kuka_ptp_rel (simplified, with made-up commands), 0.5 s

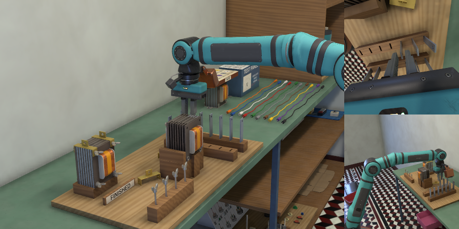R joints 0 22 74 0 84 82, 880 6 139, 0 0 -100, 99 15 1, 18. Base. Camera -61 1214 653, 61 -73 -31, -77 -64 -3

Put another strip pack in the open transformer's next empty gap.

PTP_REL {A1 -0.08, A2 0.06, A3 -0.03, A4 0.00, A5 -0.02, A6 0.08}
